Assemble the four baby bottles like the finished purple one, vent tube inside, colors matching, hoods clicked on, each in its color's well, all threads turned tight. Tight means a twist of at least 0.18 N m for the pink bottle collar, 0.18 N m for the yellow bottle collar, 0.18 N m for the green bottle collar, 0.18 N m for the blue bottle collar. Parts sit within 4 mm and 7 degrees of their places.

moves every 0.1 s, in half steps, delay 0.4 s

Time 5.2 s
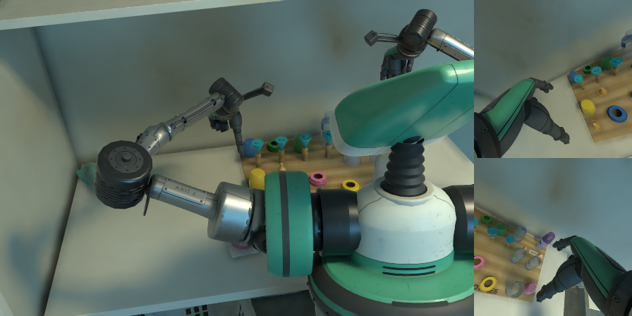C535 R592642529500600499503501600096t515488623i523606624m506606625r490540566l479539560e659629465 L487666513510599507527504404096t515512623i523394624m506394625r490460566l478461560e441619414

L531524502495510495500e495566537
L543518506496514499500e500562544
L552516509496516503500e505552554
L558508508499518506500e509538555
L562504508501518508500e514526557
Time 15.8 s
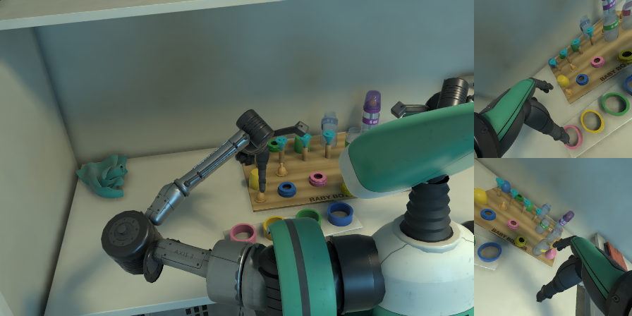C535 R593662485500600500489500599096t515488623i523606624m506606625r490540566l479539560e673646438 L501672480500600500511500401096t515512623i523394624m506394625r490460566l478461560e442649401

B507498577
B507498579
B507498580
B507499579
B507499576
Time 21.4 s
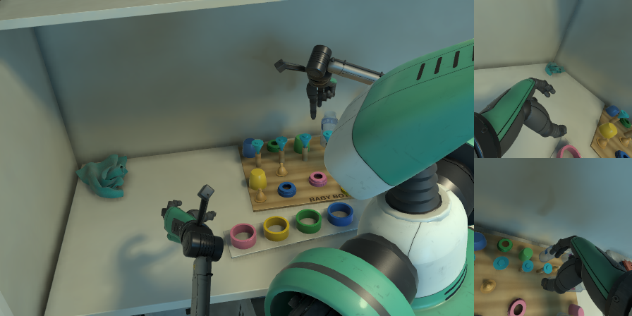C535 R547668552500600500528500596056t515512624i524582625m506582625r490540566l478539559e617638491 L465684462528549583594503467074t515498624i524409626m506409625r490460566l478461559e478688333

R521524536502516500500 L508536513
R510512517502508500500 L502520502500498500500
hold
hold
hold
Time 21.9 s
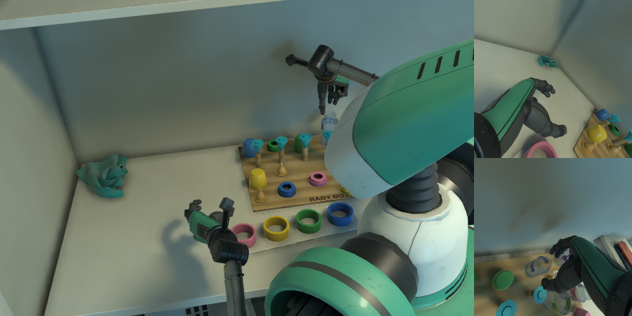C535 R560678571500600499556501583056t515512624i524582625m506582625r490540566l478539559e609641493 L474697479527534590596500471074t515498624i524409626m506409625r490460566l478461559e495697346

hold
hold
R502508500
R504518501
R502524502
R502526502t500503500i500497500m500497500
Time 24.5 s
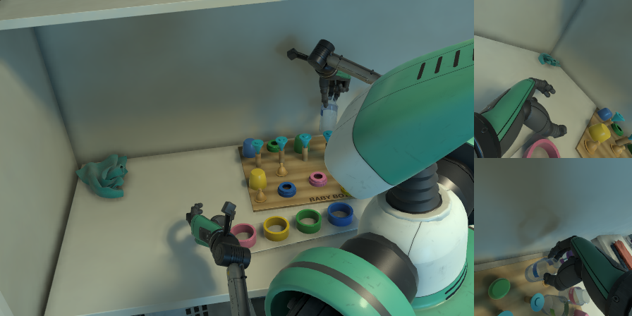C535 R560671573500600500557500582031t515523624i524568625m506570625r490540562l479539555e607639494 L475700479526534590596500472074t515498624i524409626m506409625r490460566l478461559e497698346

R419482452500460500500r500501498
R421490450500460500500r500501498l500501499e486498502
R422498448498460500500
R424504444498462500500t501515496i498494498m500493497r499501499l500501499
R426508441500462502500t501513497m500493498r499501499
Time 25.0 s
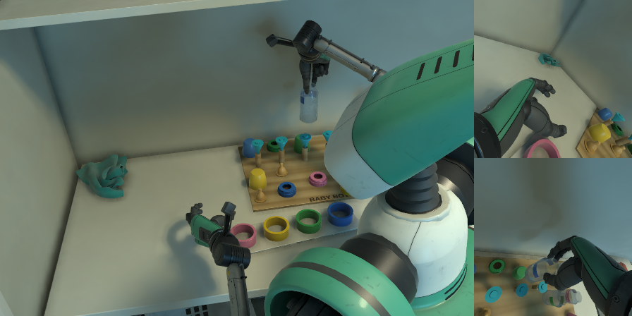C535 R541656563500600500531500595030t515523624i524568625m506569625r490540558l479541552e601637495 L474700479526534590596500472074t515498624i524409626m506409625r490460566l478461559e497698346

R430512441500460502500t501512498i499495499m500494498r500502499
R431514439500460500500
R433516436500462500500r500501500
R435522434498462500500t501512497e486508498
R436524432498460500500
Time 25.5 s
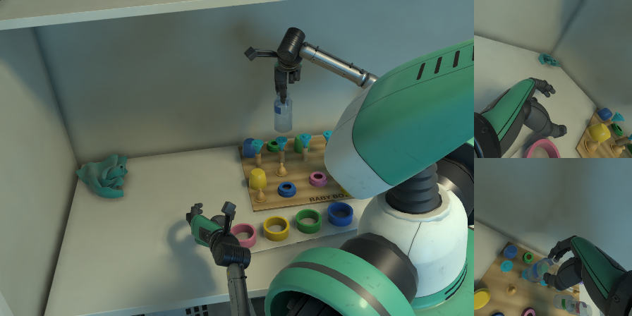C535 R520655549500600500495500600030t515523624i523568625m506569625r490542556l478542551e596638495 L474700479526534590596500472074t515498624i524409626m506409625r490460566l478461559e497698346

R440524429500460500500t501513497
R442530425500462500500t501514497i499494499m500493498
R444534425500462500500
R445538423500460500500
R447542420498462500500
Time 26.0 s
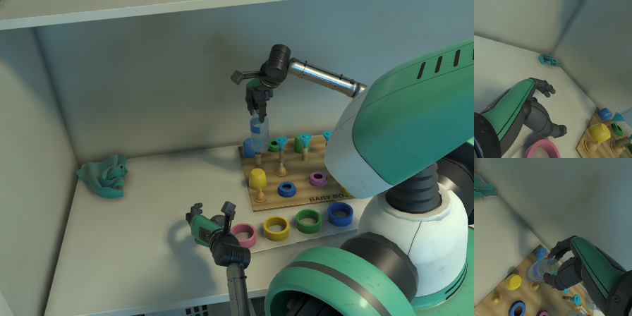C535 R502661532500600500459500591031t515523624i524568625m506569625r490543556l478542551e592641495 L474700479526534590596500472074t515498624i524409626m506409625r490460566l478461559e497697346

R451548422498464502500e483520494
R458552429500466502500
R473548449500476500500i499493498
R484538470500486500500t501515496m500492497
R494522487
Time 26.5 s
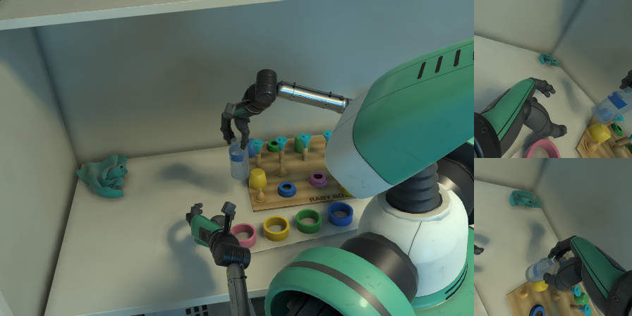C535 R487670511501600500430500571031t515523624i524568626m506569625r490543556l478542551e587647493 L474700479526534590596500472074t515498624i524409626m506409625r490460566l478461559e497698346

hold
hold
hold
hold
R498506500
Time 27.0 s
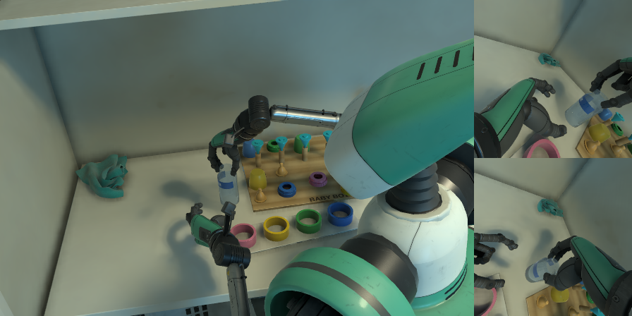C535 R481681499500600500417500556030t515523624i523568625m506569625r490543556l478542551e585652492 L474700479526534590596500472074t515498624i524409626m506409625r490460566l478461559e497698346

R498514500498500502500
R500526500
R500532500t500512498i499495499m500494498
R500530500t500504500i500498500m500498500
R500522500t500499500i500501500m500501500
R500510500t500499500i500501500
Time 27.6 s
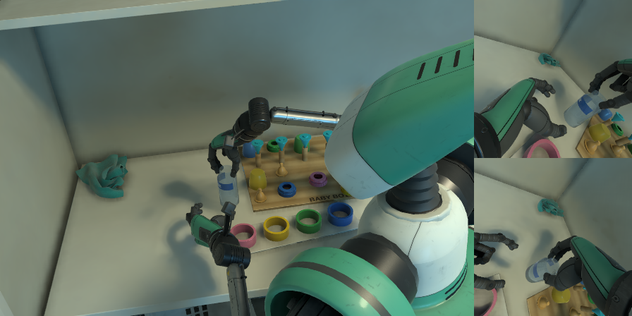C535 R480683499499600500417500556030t515523624i523568625m506569625r490543556l478542551e585652492 L474700479526534590596500472074t515498624i524409626m506409625r490460566l478461559e497698346

Rt500499500i500502500m500502500
Rt500498500i500503500m500503500
Rt500495500i500507500m500506500r500499501l500499501
Rt500494500i500507500m500506500r500500503
R500494500t500498500i500503500m500503500r500499504l501498505
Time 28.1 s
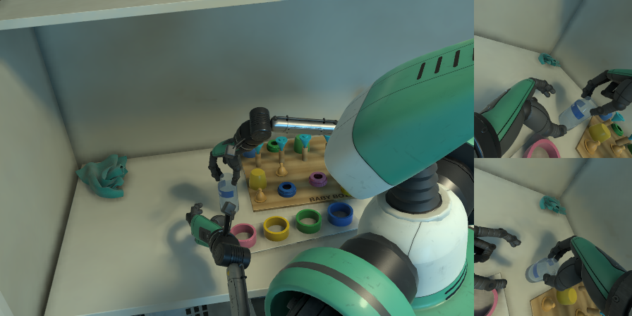C535 R480689499499600500417499557034t515521624i524569625m506570625r490543556l478542551e586655491 L474700479526534590596500472074t515498624i524409626m506409625r490460566l478461559e497698346

R502478500t500496500i500505500m500504500r500497505l501499504
R505468509r500498506l501498504
R512470529i500503500l500499505
R523478549502502500500r500501503
R534486572500504500500r500500502l500500502
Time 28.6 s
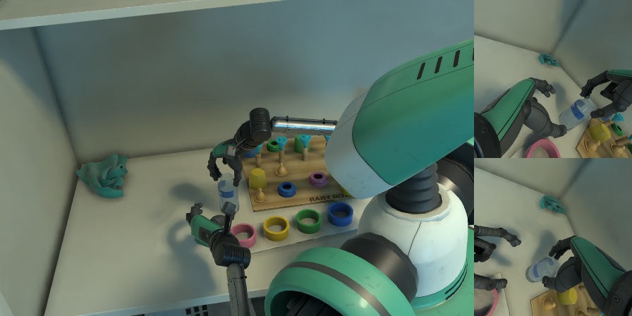C535 R480689499499600500418499557046t515516624i524577625m506577625r490543559l478540552e586655491 L474700479526534590596500472074t515498624i524409626m506409625r490460566l478461559e497698346

R542490587500504498500e533480508
R545494595500504498500l501500500e531480508
R543496595500504500500e527484505
R543500595
R543502593500504500500
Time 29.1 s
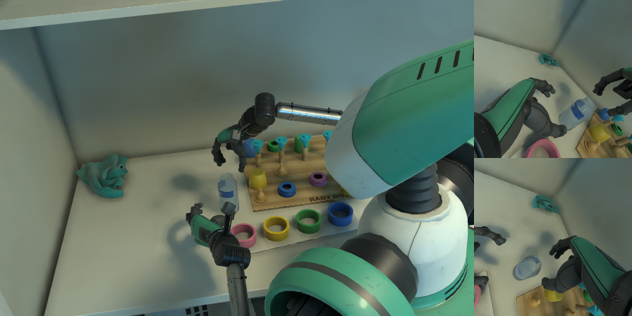C535 R485683509499600500418499558052t515513624i524580625m506580625r490541565l478539559e589652492 L474700479526534590596500472074t515498624i524409626m506409625r490460566l478461559e497698346

R542508589
R536510576502504500500
R525514553
R514514530
R506508513
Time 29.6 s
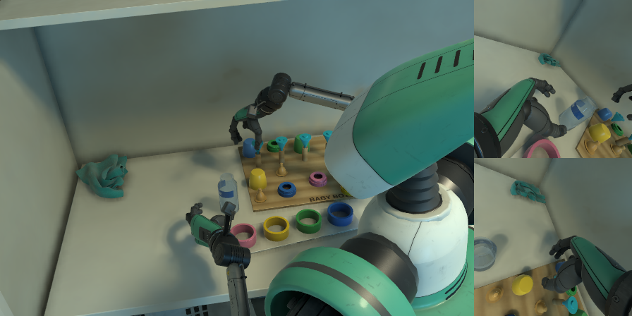C535 R497683535500600499420500560052t515513624i524580625m506580625r490540566l479539559e596648493 L474700479526534590596500472074t515498624i524409626m506409625r490460566l478461559e497698346

hold
hold
hold
hold
R500510498
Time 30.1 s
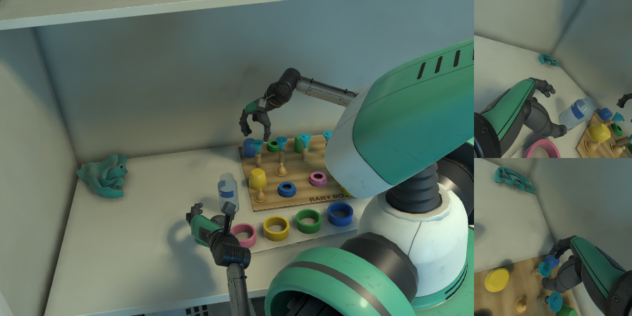C535 R502686548500600500421500562052t515513624i524580625m506580625r490540566l479539559e596648493 L474700479526534590596500472074t515498624i524409626m506409625r490460566l478461559e497698346

R500518498
R498524500
R500526500t500503500i500497500m500497500
R500524500t500509500i500492500m500492500
R500518500t500512500i500488500m500488500
Rt500502500i500499500m500499500
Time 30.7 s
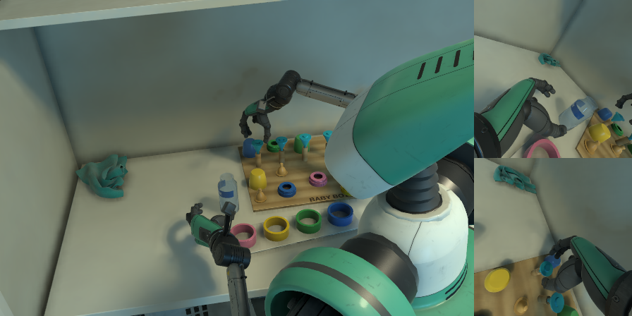C535 R502688547500600500421500562052t515513624i524580625m506580625r490540566l479539559e596649493 L474700479526534590596500472074t515498624i524409626m506409625r490460566l478461559e497698346

Rt500506499i500497499m500497499r500500499l500501499
Rt500499500i500499500m500499500r500500501l500500501
Rt500504499i500495499m500496499r499500500l500501500
Rt501507498i500495499m500495499r500500498l500500498
Rm500496499r500500497l501500497
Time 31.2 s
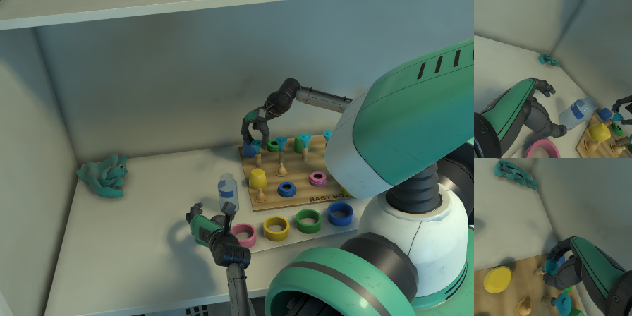C535 R502693547500600500421500562034t515522625i524571626m506571625r490540566l479539559e596650493 L474700479526534590596500472074t515498624i524409626m506409625r490460566l478461559e497698346

R500500500t500505499i500498500m500497499r500500497l501500497
Rt500506499r500500497l501501498
Ri499497500r500500497l500500498
Rm500496499r500500497l500500498
R500494500t500507499i499496499r500500497l500500498 L501498504
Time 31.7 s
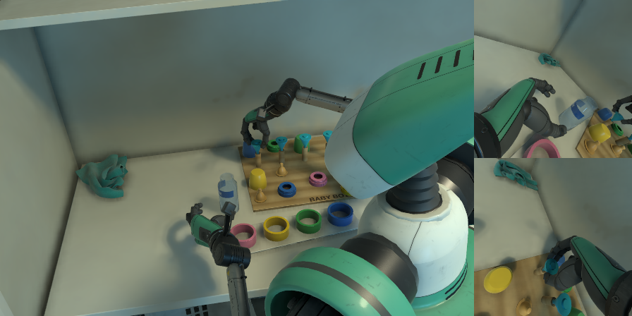C535 R502693547500600500421500562031t516524624i524568625m506570625r490540564l479539557e596650493 L474700479526534590596500472074t515498624i524409626m506409625r490460566l478461559e497698346

R500476500m500495499l500501498 L509498523
R500450500t500508499r500501498l500501498 L518498542
R502424500r500501498l500501498 L522498556e511494553
R499406496 L522498558
R493404481r500501499l500501499e491466509 L519498552
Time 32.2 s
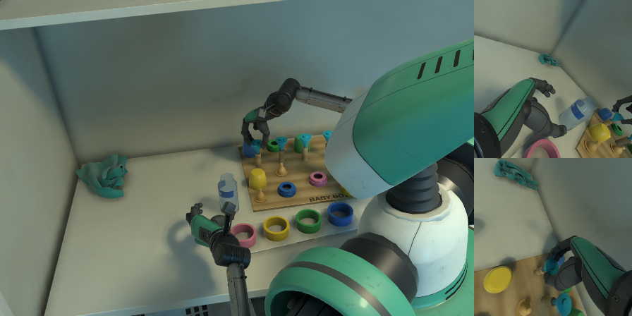C535 R502693548500600500421500562030t516524624i523568625m506570625r490540560l479540554e596650493 L474700480526534590596500472074t515498624i524409626m506409625r490460566l478461559e497698347

R483412462t500509498e489468508 L516498546t500497500i500502500m500503500
R472428439500498500500r500501499 L511498541t500494500i500504500m500505500e501486538
R463444420500496500500t500510498m500495499r499501499 L511498535i500504500e490484532
R460462409500496498500i500496499r499501499 L505500520t500495500i500505500m501505500
R457474403498496498500 Lt500495500i500505500m501505500
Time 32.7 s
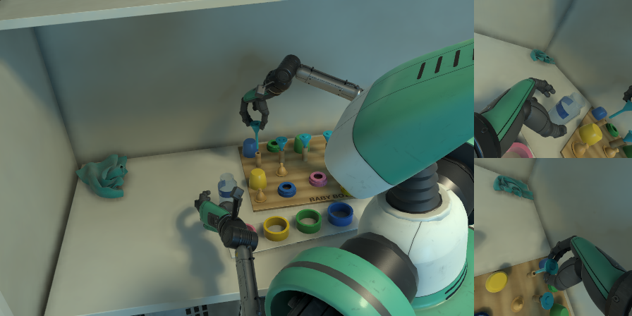C535 R502673546500600500421500562030t515524624i523568625m506570625r490541557l478541551e595644494 L479700493526534590596500472074t515498624i524409626m506409625r490460566l478461559e501696360

R455484401498496500500m500494498 Lt500495500i500505500m500505500
R455492401500496500500 Lt500495500i500505500m500505500
R457502405500496500500 Lt500496500i500505500m500505500
R460508412498496500500 Lt500496500i500505500m500505500
R469516434 Lt500496500i500505500m500505500
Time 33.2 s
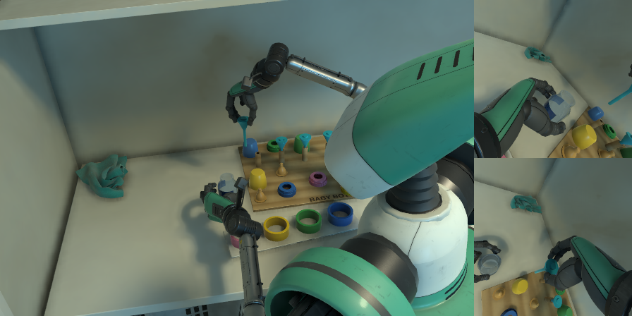C535 R492660525500600500420500559030t515524624i524568625m506570625r490542556l478542551e590641495 L481700500526534590596500472061t515491624i524415625m507416625r490460566l478461559e500694366

R480518456500498500500e488502498 Lt500501500i500505500m500499500
R491512481e496500499 L502500500t500491499m500504499r500500499
R499502494 Lt501473495i499511498m499512497r500500497l501499498
Lt503458487i498519495m499520493
Lt504455485i498522494m499522492r500500497l501499497
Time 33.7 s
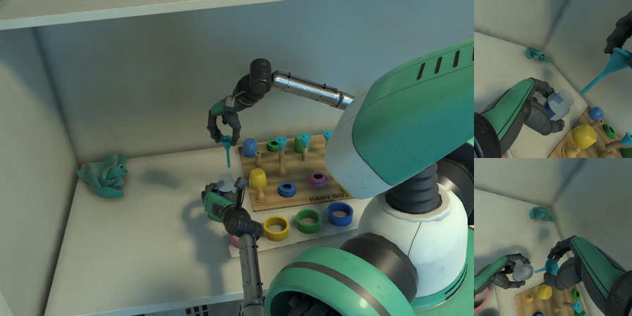C535 R482660502500600500418500557030t515524624i524568625m506570625r490542556l478542551e581643494 L481700500526534590596500472050t515487624i524422626m506422626r490460566l478461559e500694366

Lt504455484i497524494m499523492r500500497
Lr500500497l500500498
Lr500500497l500500498
L500500500r500500497l500500498
hold
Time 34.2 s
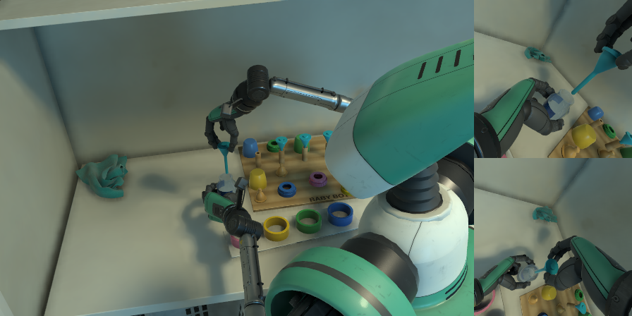C535 R481662499500600500418500557030t515524624i524568625m506570625r490542556l478542551e581643493 L482700500526534590596500472046t515484624i524424625m506423625r490460563l479460557e500693366

Lr500499497l500499498
R498500500
R494506499502500500500
R492514497504500499500 Lr499499499l500499498
R494530497504500499500
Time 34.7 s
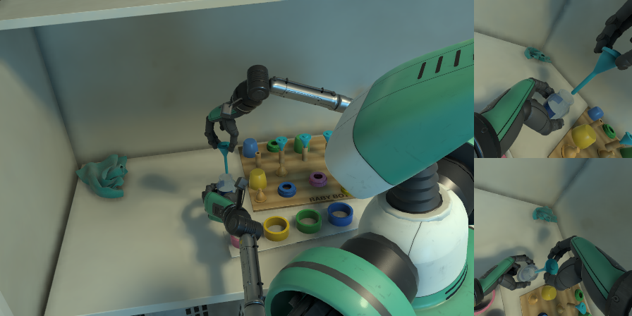C535 R481662499500600500418500557030t515524624i524568625m506570625r490542556l478542551e581643493 L482700500526534590596501472046t515484624i523424625m505423625r490460559l479460554e500693366

R498546498
R500562500 Lr500499499
R500574500
R500572500
R502560500t500507499i499497500m500496499
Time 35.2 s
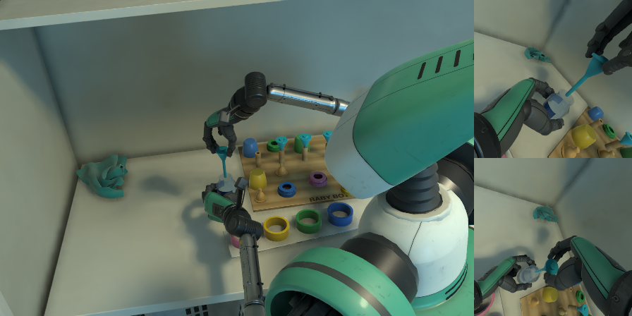C535 R479667499501600502417499557030t515524624i524568625m506570625r490542556l478542551e580645493 L482700500526534590596501472046t515484624i523424625m505423625r490458557l478458551e500693366

R502542500t500502500i500499500m500498500
R500526500t500499500i500501500m500501500
R500512500t500499500m500501500
Rt500499500i500502500m500502500
Rt500498500i500503500m500503500
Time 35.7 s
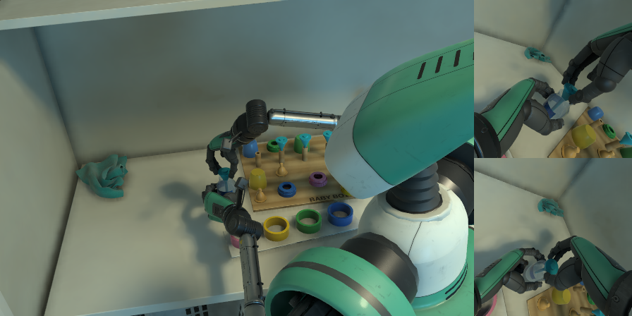C535 R480684499501600502418499557030t515524624i524568625m506570625r490542556l478542551e583652492 L482700500526534590596501472046t515484624i523424625m505423625r490458556l478458551e500693366

Rt500494500i500507500m500506500r500499501l500499501
Ri500507500r501497503l500500503
R500488500r500498506l500499504 L500504500
R500466500l501497504e495480507 L500510500e492500499
R517456506500498500500t500507500i500496500m500495500r500500507l501498506 L500514500e490498499
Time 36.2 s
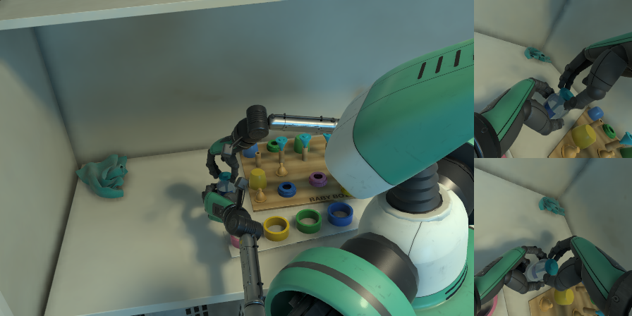C535 R479686499500600502418499557036t515521624i524571625m506573625r490542556l478542551e584653491 L482700500526534590596501472046t515484624i523424625m505423625r490458556l478458551e500693366

R553470519498496500500t500506500
R581498530498494500500t500505500i500496500m500495500 L498512500498500498500t502455484i498524494m500523493r500499500
R591528534496492501500t500504500i500496500m500495500
R579552530496492499500t500504500i500496500m500496500
R553572521t500501500i500499500m500499500
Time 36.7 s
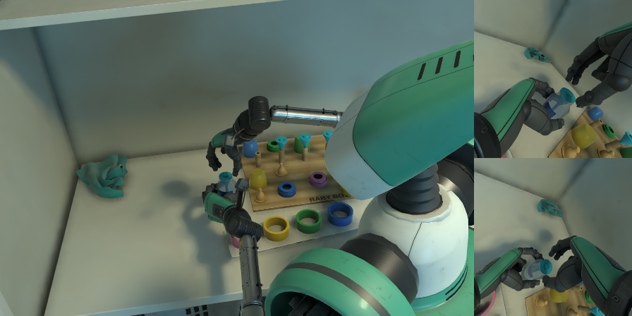C535 R482680500500600502417499556040t515519624i524575625m506575626r490540564l478539558e585650492 L482700500526533591596501472046t516484624i523424625m506423625r490458556l478458551e499693366

R530578512t500504499i499498500m500497499r500500499l500500499
R513566504500498500500t500501500i500499500m501499500r500501500l501500500
R502542502t500502500i500499500
R498518500t500506499i500498500m500497499r500500499l500500499
R498504502t500499500i500499500m499500500r500499500l500500501
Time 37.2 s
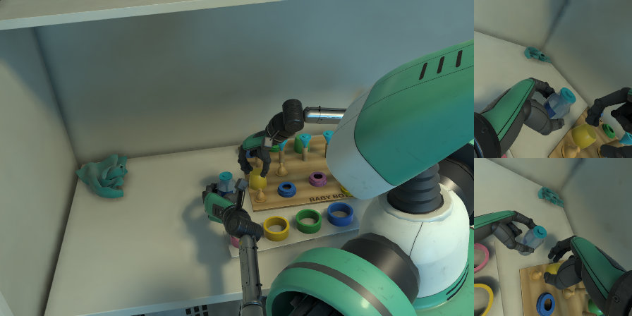C535 R501692506500600500414500552030t515525624i524570625m506569625r490540566l479539560e607649492 L482700500526533591596501472046t516484624i524424625m507423625r490457556l478458551e499693366

Rt500498500m500501500l500500501
Rr500500501l500500501
hold
hold
hold
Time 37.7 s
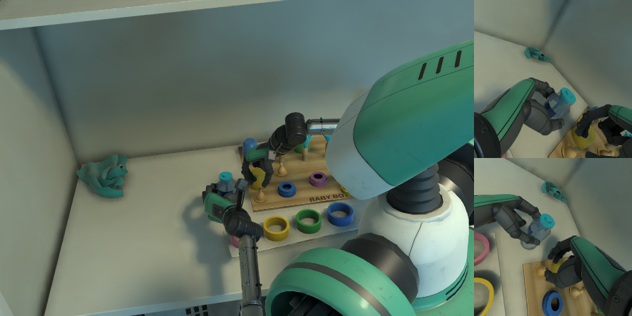C535 R502699507500600500414500551024t515528624i524568625m506567625r490540566l479539559e609651491 L482700500526533591596501472046t516484624i524424625m507424625r490457556l478458551e499693366

hold
R496502503
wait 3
R502510500 Lt501455484
R504520499
R504528499
R502528500t500502500i500498500m500497500
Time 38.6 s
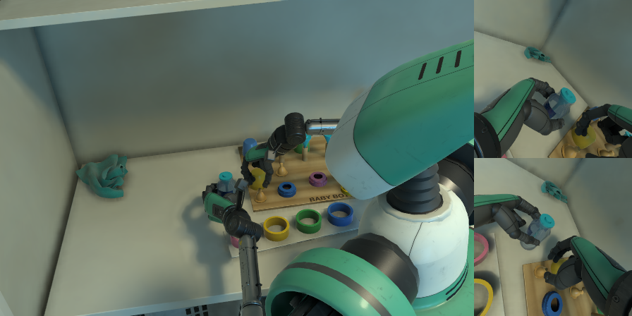C535 R502699507500600500414500551027t515526624i524568625m507568625r490540566l479539560e609651491 L482700500526533591596501472046t516484624i524424625m507424625r490457556l478458551e499693366

R498526500t500504500i500496500m500495500
R498522502
Rt500504500i500496500m500495500
R500504500t500503500i500496500m500495500
Rt500503500i500496500m500495500
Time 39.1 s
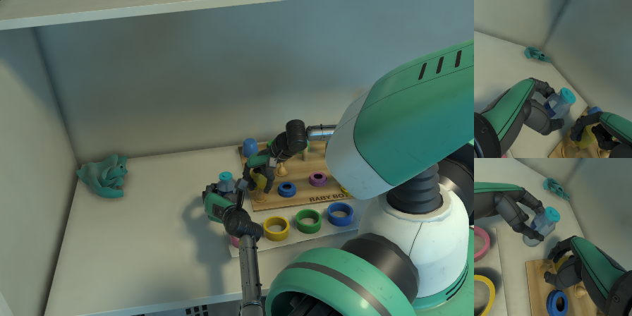C535 R503704507500600500414500551027t515526624i524567625m507568625r490540566l479539560e609652490 L482700500526533591596501472046t516484624i524424625m507423625r490457556l478458551e499693366

Rt500503500i500496500m500495500
Rt500503500i500496500m500495500
Rt500503500i500496500m500495500
Rt500504500i500495500m500495500
Rt499499500i500495500m500499500
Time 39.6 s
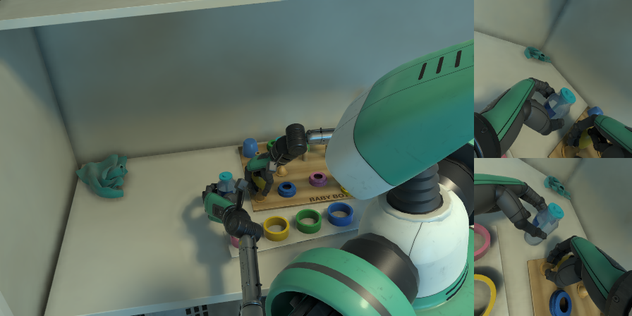C535 R503707506500600500414500551013t515532624i524560625m507559625r490540566l479539560e609653490 L482700500526533591596501472046t516484624i524424625m507423625r490457556l478458551e499693366

R498498502i500495500
R498482502t500504499i500500499m499497498
R498460502t501509498i499499499m499495498r500501498l500500498
R498436500t501511498i499499499m500494498r500500497l501500497
R494418497500502500500r500500497e493474511
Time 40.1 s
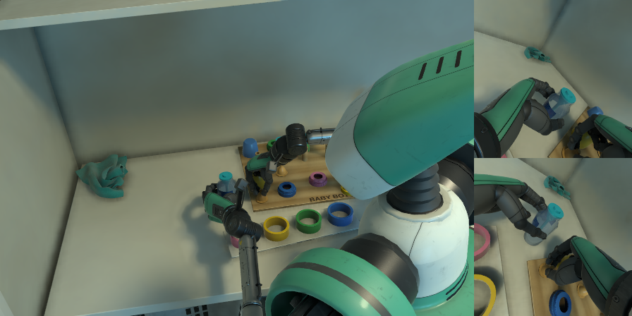C535 R503707506500600500414500551006t515533625i524554625m507555626r490540566l479539560e609653490 L482700500526533591596501472046t516484624i524424625m507423625r490457556l478458551e499693366

R481410494t499507498m500493497r500500497l501501497e481474513
R470412490502502502500m499492496r500500497e467484510
R453418484504504503500r500500497l500500498
R441430480506506503500r500500497l500500498
R432448477509506505500
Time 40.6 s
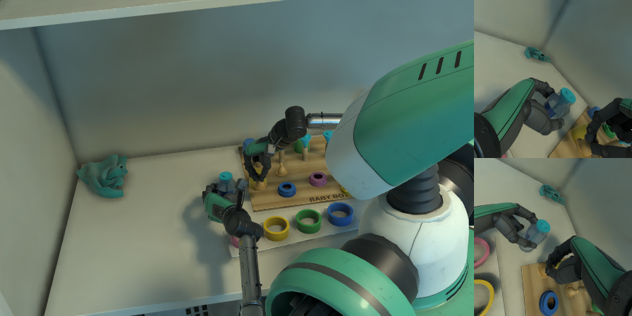C535 R502691506500600501414499552001t517537624i523551624m507555627r490540563l479539557e609649491 L482700500526533591596501472046t516484624i524424625m507423625r490457556l478458551e499693366

R432466475509506505500r500501497l500501498
R443484479506504503500
R460494485504502503500 Lt500455483m499522493
R479498495t498506498r499501498l500501498
hold
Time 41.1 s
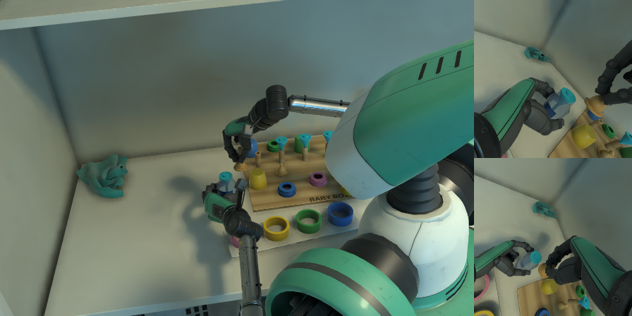C535 R488673501496600506417494555001t517537624i523551624m507555626r490540559l479540554e594647493 L482700500526533591596501472046t516484624i524424625m507424625r490457556l478458551e499693366

hold
Rr500502499
hold
hold
R497508504501500504500
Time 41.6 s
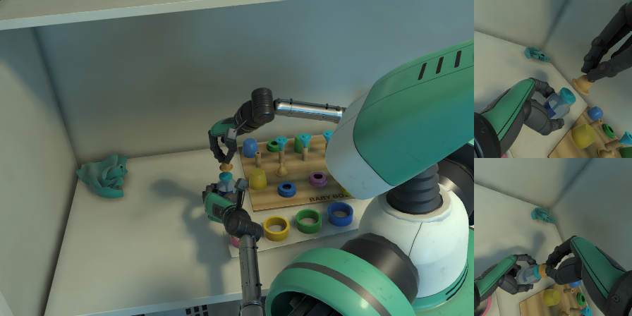C535 R480671498495599509418491556002t516536624i523551624m507555626r490542556l478541551e585648493 L482700500526533591596500472046t516484624i524424625m507423625r490457556l478458551e499693366

R497516506501500510500
R499526504
R498530502t498505499m499494498
R498528502t499502499m500498499
R498522500t500499500i500501500m500501500
R498512500t500499500i500502500m500502500
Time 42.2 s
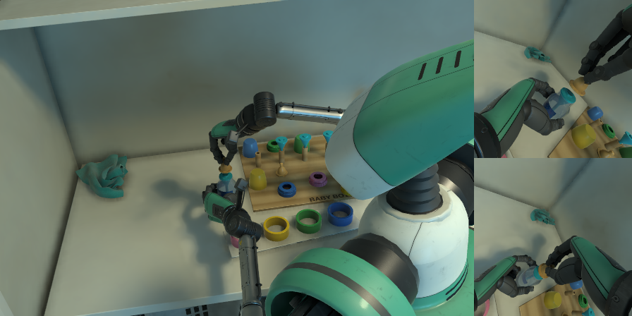C535 R480673499491599510418487556002t516536624i523551624m507555626r490543556l478542551e586649493 L482700500526533591596500472046t516484624i524424625m507423625r490457556l478458551e499693366

Rt500498500i500503500m500502500
Rt500497500i500503500m500502500
Rt500494500i500507501m500507500r500499501l500499501
Rt500494500i501509501m500508499r500499502l501498503
R500494502t499497500i501506501m500504499r500498506l501498505
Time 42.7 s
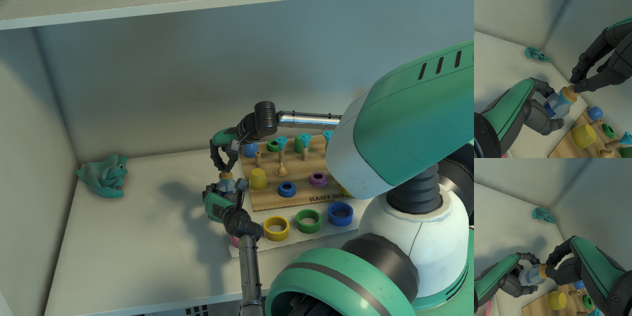C535 R480679499490599510418487556005t516535624i523552624m506557627r490543556l478542551e588652492 L482700500526533591596500472046t516484624i524424625m507423625r490457556l478458551e499693366

R501480504t499494500i501509500m500506499r500499504
R506472511500496500500t499489500i500512500m500510499r500499507
R516482526500490498500t500485500i500517500m500515500r500499505l500500502e523482507
R530500544497480496500t500482500i500518500m500517500e541482507
R544516557495472495500t500485500i500515500m500515500r500500502l500500502e557486505
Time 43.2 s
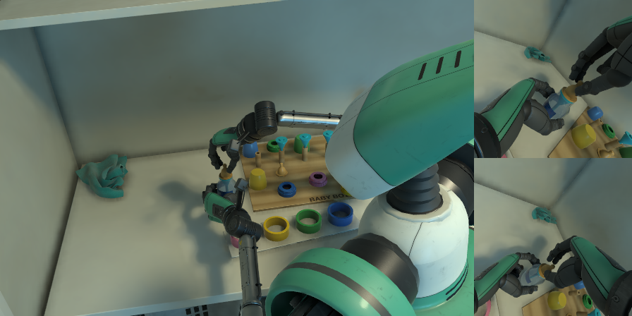C535 R480678499490599510418487556019t516529624i524562625m506564626r490541560l479539555e588652492 L482700500526533591596500472046t516484624i524424625m507423625r490457556l478458551e499693366

R554526559495466495500t500491500l500500502
R562534554495464495500
R566536544497464494500
R571540531497462494500i500501500
R575546516497462492500
